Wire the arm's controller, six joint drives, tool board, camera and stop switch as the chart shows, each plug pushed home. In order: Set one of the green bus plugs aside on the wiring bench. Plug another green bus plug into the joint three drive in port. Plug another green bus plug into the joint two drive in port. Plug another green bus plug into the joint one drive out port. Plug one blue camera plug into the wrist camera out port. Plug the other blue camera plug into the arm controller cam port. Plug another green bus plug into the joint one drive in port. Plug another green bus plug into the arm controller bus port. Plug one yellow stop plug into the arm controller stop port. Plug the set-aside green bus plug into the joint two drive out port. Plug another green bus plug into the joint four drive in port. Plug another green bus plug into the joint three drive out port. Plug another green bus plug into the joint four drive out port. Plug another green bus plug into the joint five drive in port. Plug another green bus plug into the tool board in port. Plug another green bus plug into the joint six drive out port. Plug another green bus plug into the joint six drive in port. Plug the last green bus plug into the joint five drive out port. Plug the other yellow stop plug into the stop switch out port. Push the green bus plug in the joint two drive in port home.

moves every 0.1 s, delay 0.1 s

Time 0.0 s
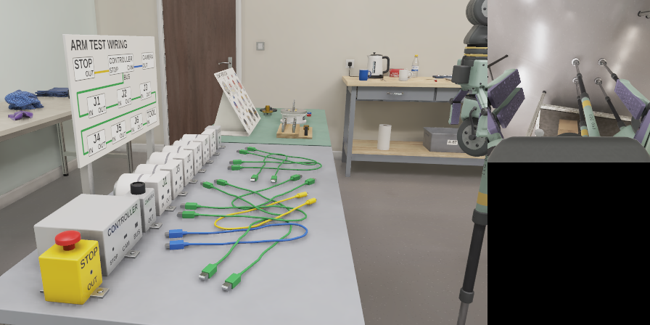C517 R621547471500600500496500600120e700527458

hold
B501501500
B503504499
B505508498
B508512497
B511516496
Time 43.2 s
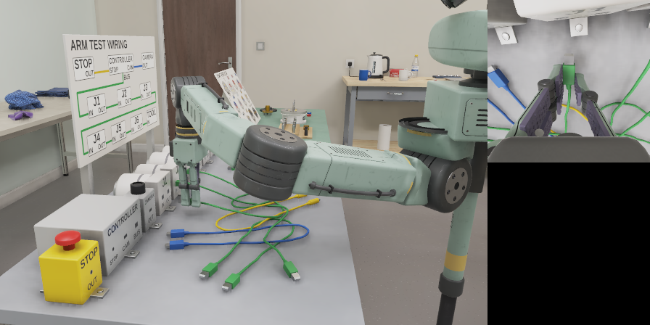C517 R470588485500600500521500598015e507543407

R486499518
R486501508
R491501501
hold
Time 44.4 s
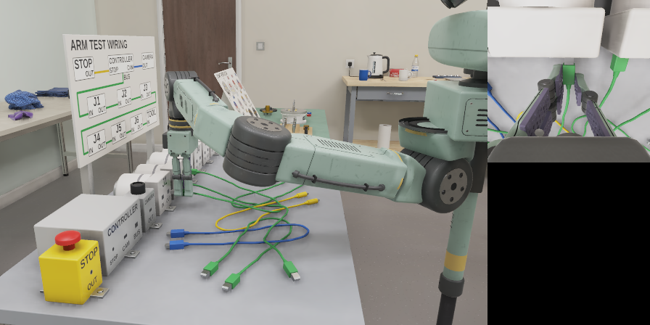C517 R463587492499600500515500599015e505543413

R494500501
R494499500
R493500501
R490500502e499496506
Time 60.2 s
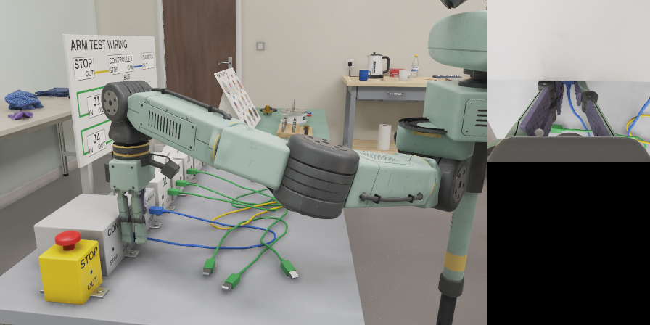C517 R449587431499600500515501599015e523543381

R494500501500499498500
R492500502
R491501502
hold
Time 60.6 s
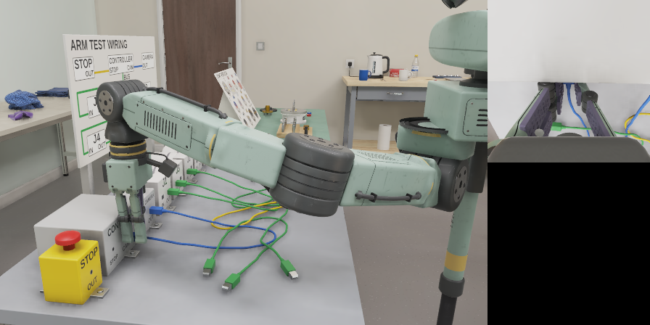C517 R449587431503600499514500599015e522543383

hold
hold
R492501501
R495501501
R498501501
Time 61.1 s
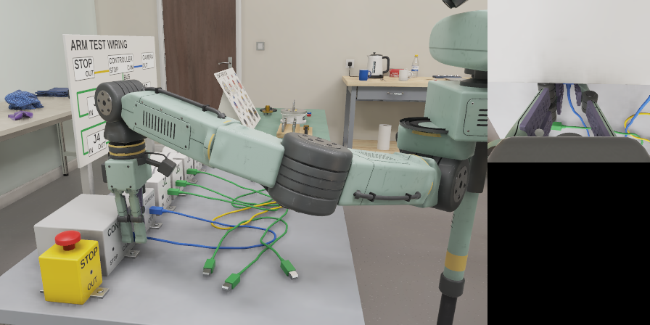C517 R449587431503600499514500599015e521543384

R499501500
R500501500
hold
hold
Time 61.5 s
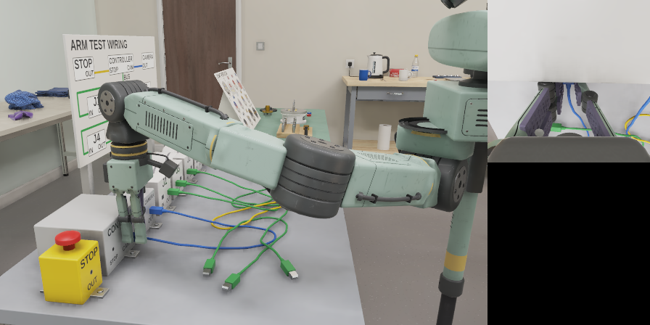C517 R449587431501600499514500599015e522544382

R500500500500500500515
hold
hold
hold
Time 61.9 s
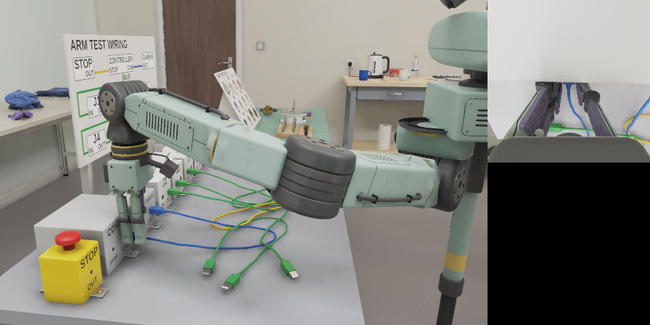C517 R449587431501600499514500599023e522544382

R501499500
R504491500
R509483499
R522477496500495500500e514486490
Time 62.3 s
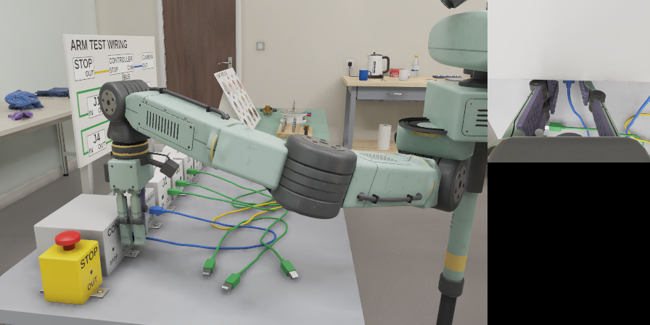C517 R450586431501600499514500599030e523543382

R533479493500488500500e523485482
R537487491500473500500e527487479
R534497491501459499500e528490480
R529503492501452499500e526490483
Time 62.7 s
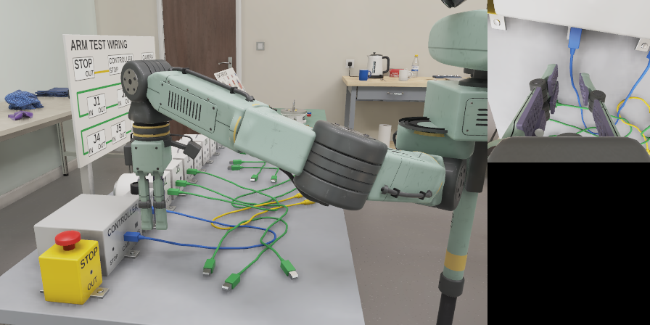C517 R461578429500600500495500600030e531538376

R526504492500449500500e526487486
R525505492500449500500e525487488
R524506492500451500500e526488489
R524507492500454499500e525488490
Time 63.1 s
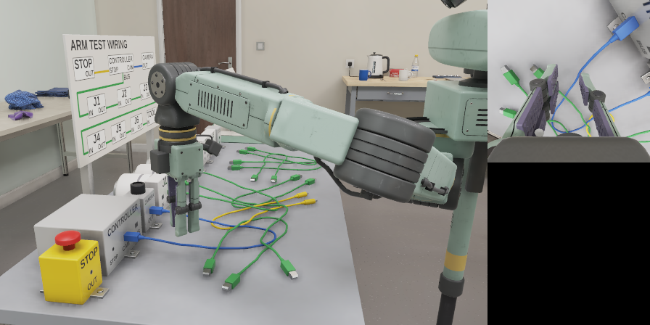C517 R472579425500600500432500573030e542533369

R523506493500461499500e521496490
R520505494500470500500e515507489
R516505495500478500500
R509503496500488500500
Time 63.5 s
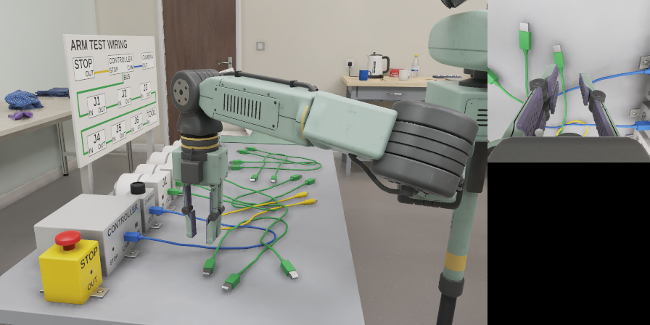C517 R483582422499600500402499521030e552532364

R504501498
hold
hold
R500508499
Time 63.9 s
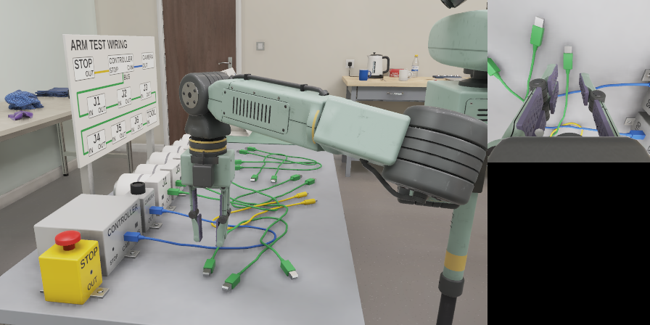C517 R484583422499600500401500514030e553532364

R501516498500501499500
R501524498
R500525499501501500500
R500522499
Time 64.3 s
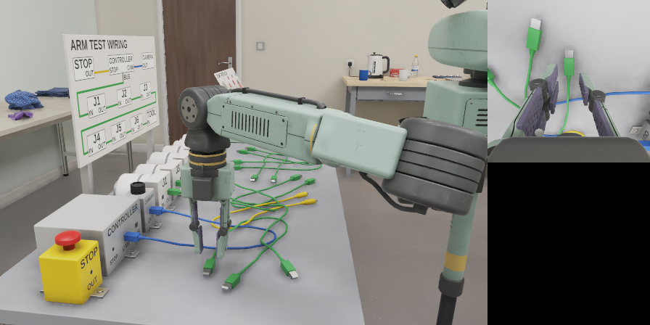C517 R485590421500600500401500515030e553535363

R500516499
hold
R500503500
hold
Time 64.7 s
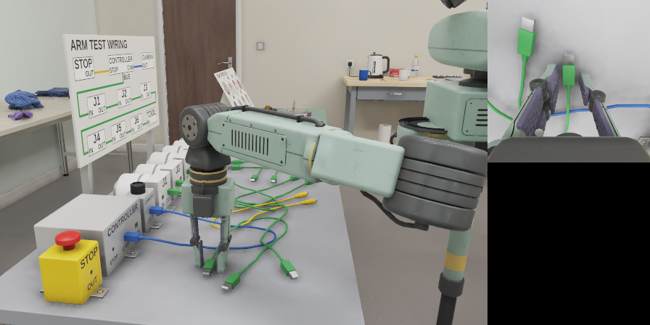C517 R485595421500600500401500516030e553539361

R500500500500500500470
hold
hold
hold
hold
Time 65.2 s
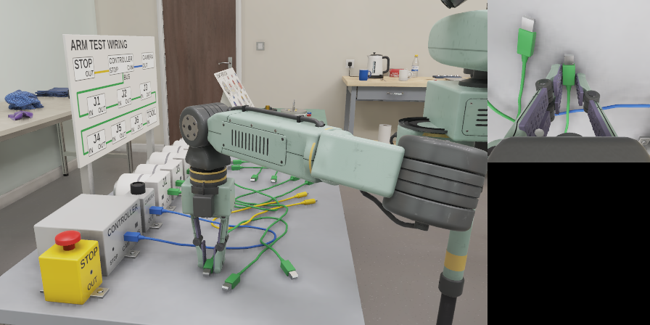C517 R485595421500600500401500516016e553539361

hold
hold
hold
hold
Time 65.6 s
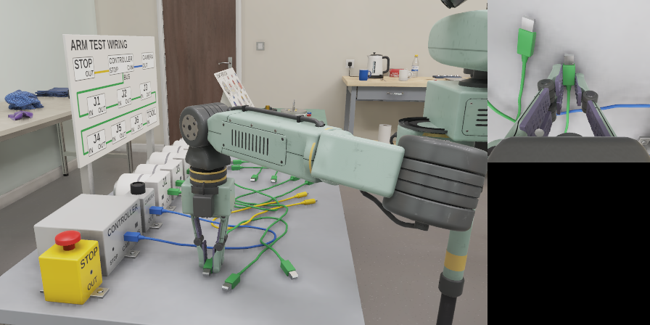C517 R485595421500600500401500516015e553539361

hold
R500491502499501500500
R499481506499503500500
R496471517500510500500e489486510
R493467528501519500500e480485516
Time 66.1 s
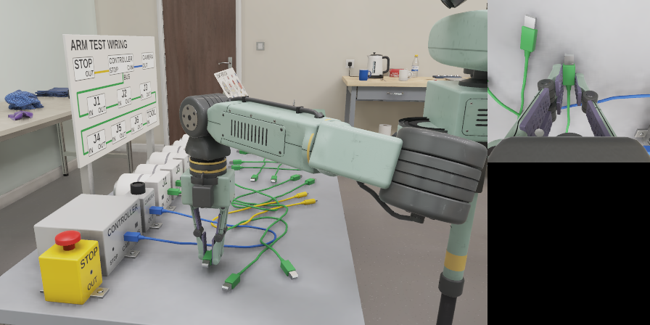C517 R484590422500600500402500519015e552537362

R491470539500528500500
R489476547500533500500
R488484551500537500500
R488490552500539500500e460501531
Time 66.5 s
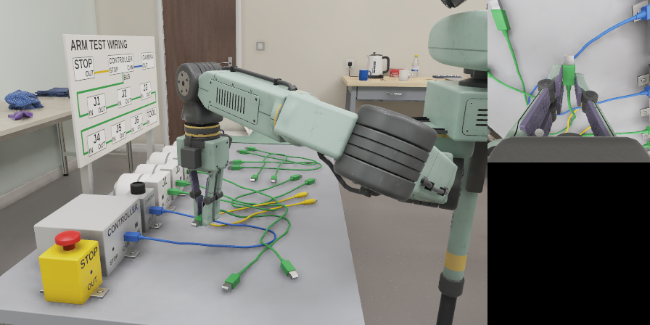C517 R480579439500600500417500556015e541533370

R489497550500539500500e463503532
R489499550500539500500e464506534
R488501552501539500500e465508536
R487502554501538501500e466508540
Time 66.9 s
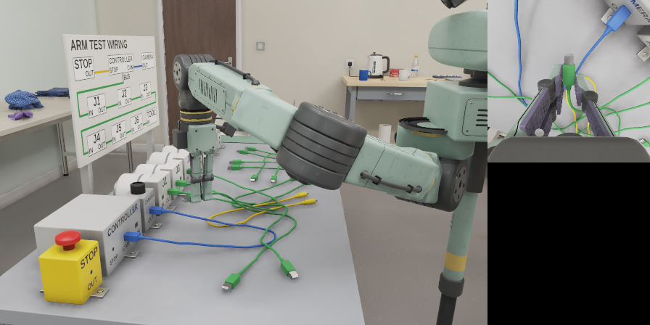C517 R475577460501600499460501592015e525534384

R484504552501535501500e469508542
R480507546500530501500e474507541
R478514530500522500500
R478521514501513501500
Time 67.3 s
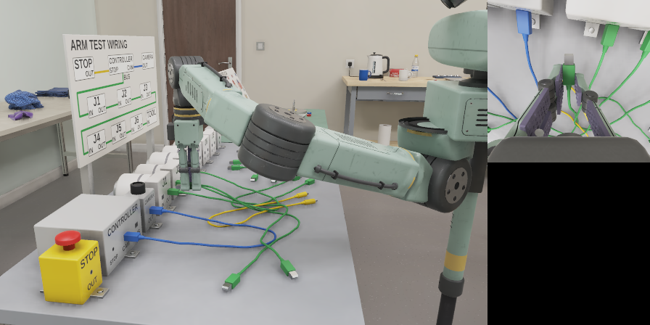C517 R468579480501600499507501600015e512537401

R484521503501506501500
R492516500
R497509499
R499504499
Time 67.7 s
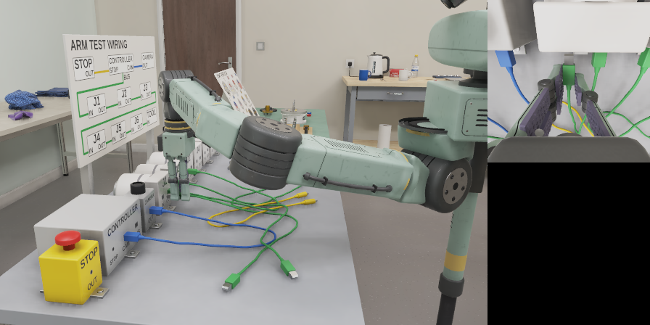C517 R463587482500600500515500599015e508542406

hold
hold
hold
R499500500501500504500
R497500500501501507500
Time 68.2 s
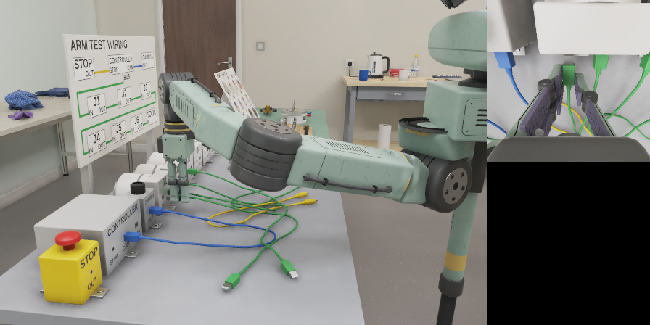C517 R463587482500600500515500599015e508542406

R495500501501501506500
R494500501
R493500501
R493500501
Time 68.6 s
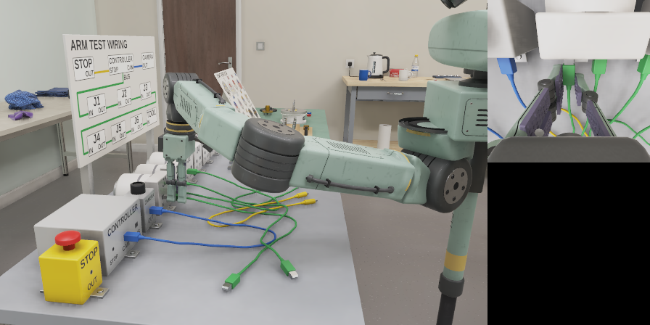C517 R461587482493600501516500599015e509542404

R493500501
R490500502
R489500502
R490500502e499497504
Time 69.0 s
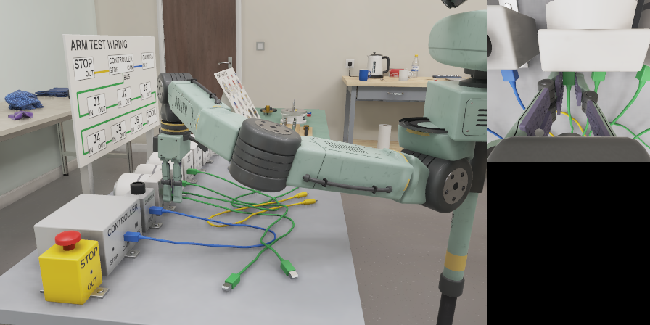C517 R458587483495600501516500599015e508543406

R490500502
hold
R497500501
R500500500
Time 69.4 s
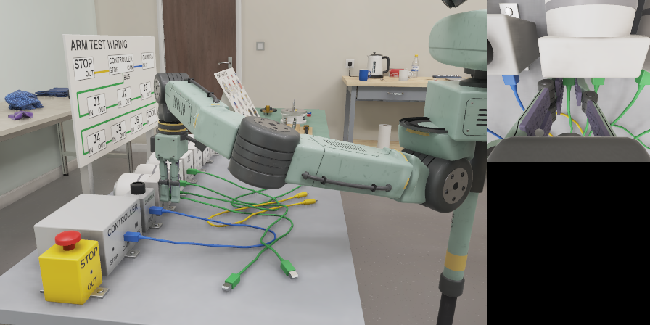C517 R457587483495600501516500599015e507542407

R501499500
R503499500
hold
hold
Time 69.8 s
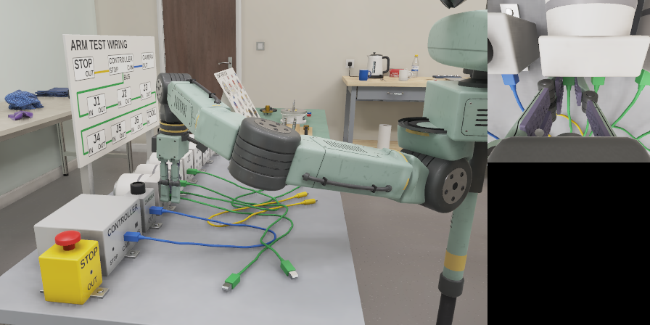C517 R457587483493600501516500599015e508542406

R502499500500500500515
hold
hold
hold
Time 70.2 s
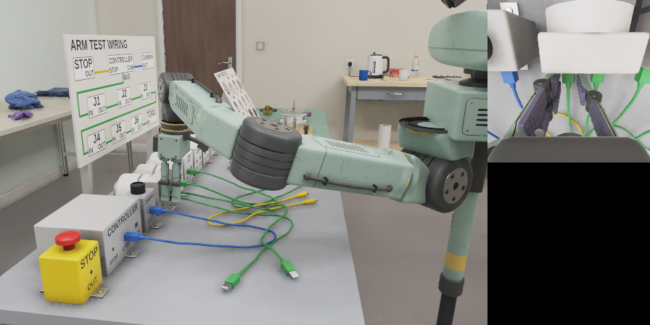C517 R458587483492600501516500599027e508542406

R501499499
R504491499
R508483498
R519477494500499500500
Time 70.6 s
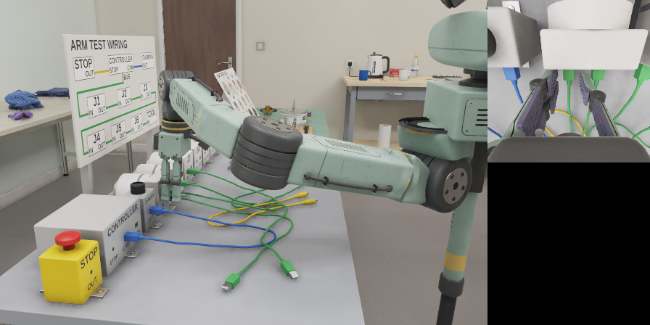C517 R459585483493600501516500599030e508542405

R529475488500497500500e514484482
R531480475500492499500e519485473
R527487464500487498500e522490468
R521493460500483498500
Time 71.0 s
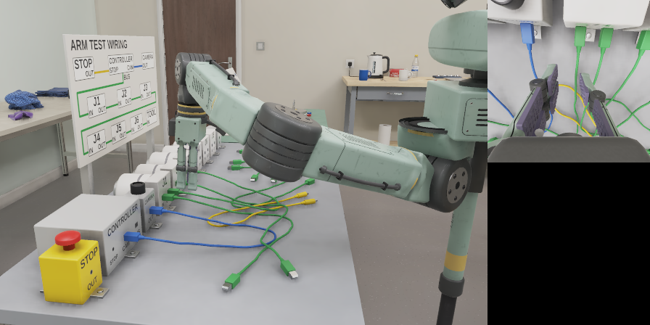C517 R470576475492600501508500600030e513536399

R516496462500482498500
R513497465500482498500
R512499467500483498500
R512499469500483498500e522496478
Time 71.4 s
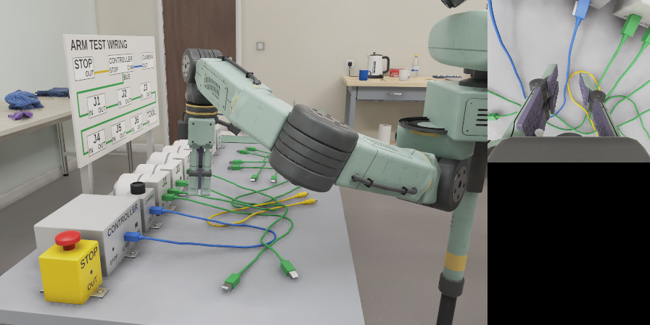C517 R476574460494600500483499599030e523535386

R512500469500482498500
R511500470500482499500
R511501471500483499500
R511502471500483499500
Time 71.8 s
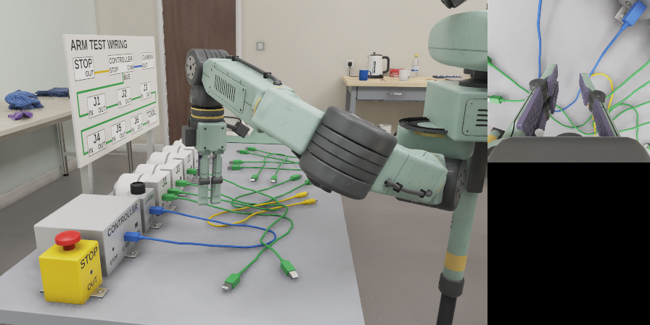C517 R481574448496600499459499591030e532534377

R510502472500483499500
R510502472500483498500e524497484
R511502470500483498500
R512502469501483499500
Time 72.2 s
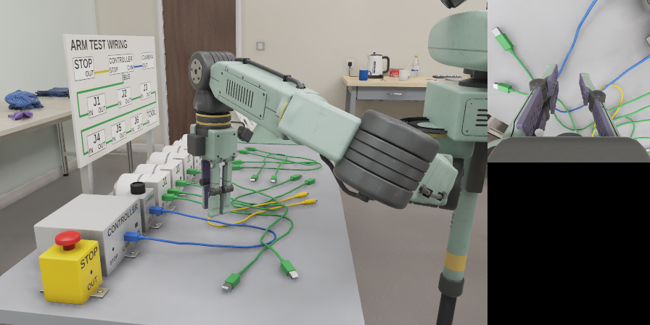C517 R485575436498600499438500579030e541534369

R512504469501483499500
R513506467500482499500
R513508466500483499500
R513510466500485499500e532505485
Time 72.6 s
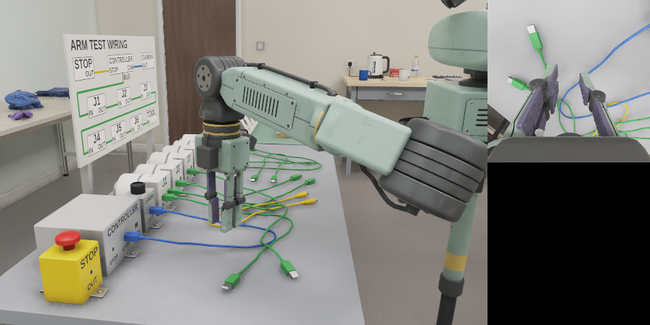C517 R491577423499600499421500561030e553535363

R512512468501487499500e529506488
R510512474500490499500
R507510480500493500500
R504506490500497500500
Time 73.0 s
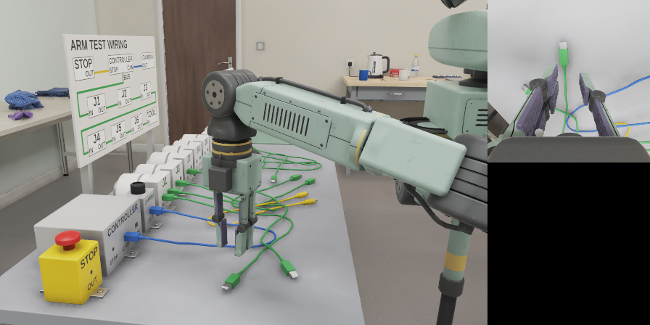C517 R495582411500600500411500546030e565538357

hold
hold
hold
R500508500
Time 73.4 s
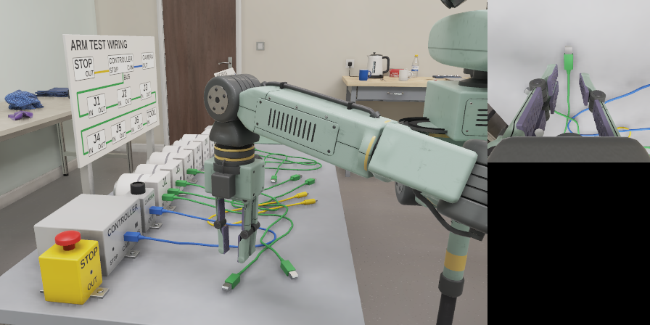C517 R496583409500600500411500545030e567540356

R500516500
R500523500
R500525500
R500523500e501508498
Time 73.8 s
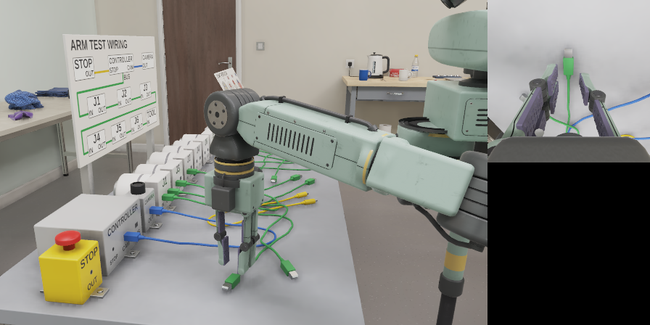C517 R496590409500600500411500545030e567542355

R500516500
R500507500
hold
R500500500
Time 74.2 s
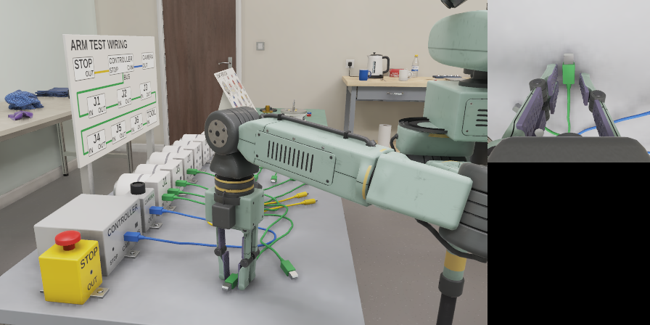C517 R496595409500600500411500545030e567545355

R500500500500500500470
hold
hold
hold
hold
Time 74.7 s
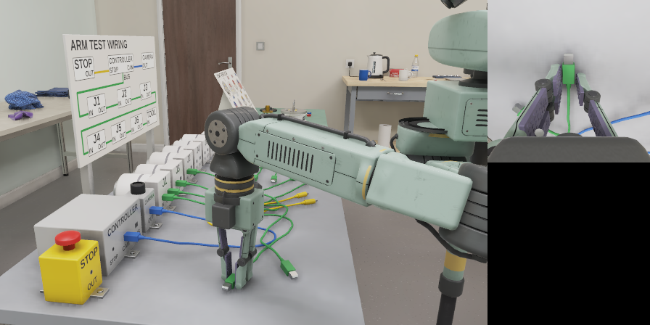C517 R496595409500600500411500545016e567545355

hold
hold
hold
hold
